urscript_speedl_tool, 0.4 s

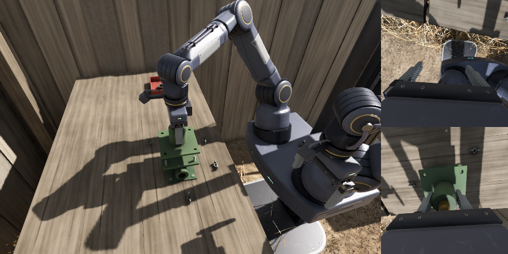R -40 488 519, 0 100 0, -20 0 98, 56. L 308 468 322, 0 100 0, -29 0 96, 110. Base. Camera 641, 0 66 75, 100 0 0

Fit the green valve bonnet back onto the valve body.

speedl(in_tool([0.001, 0.000, 0.025, 0.00, 0.00, 0.00]), a=5) # right
rq_move(163) # right
speedl(in_tool([0.000, 0.000, 0.000, 0.00, 0.00, 0.00]), a=5) # left
rq_move(0) # left
set_base([0.000, 0.000, 0.000])
